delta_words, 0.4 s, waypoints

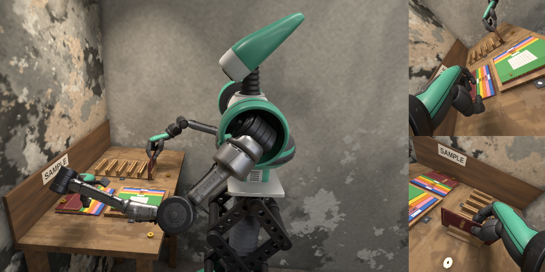R -215 557 1159, -14 94 -31, -99 -14 3, 0, tips 16 41 124, 25 53 125, 9 52 125, -10 40 63, -21 39 57. L -366 551 788, -3 96 26, 11 26 -96, 17, tips 17 -25 106, 17 -70 108, 6 -43 75, -10 -40 66, -21 -39 60. Base. Camera 1500, 2 35 94, 100 -6 0

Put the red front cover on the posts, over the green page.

R left 1 up 20 near 2 tipaway 0t503530486i495486493m496485491r500500495l500500497 L right 0 open 1t499500499i500499500m500500500r500500500l500500500 B500500500
